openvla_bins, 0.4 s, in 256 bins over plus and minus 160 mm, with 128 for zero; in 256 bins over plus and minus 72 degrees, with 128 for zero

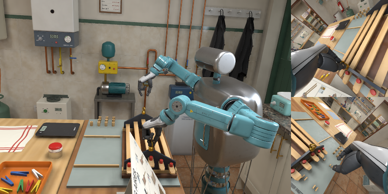R -6 -18 1469, -4 98 22, -97 1 -24, 11, tips 15 28 125, 16 66 125, 7 43 75. L 24 193 992, -6 95 32, 94 16 -30, 0, tips 21 -41 125, 17 -53 126, 6 -43 70. Base. Camera 1516, 6 -95 -31

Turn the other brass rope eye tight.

129 108 192 121 139 130 29 128 128 128 128 128 128 128 128 128 128 128 128 126 155 137 0 127 125 126 129 131 126 128 128 127 128 128 128
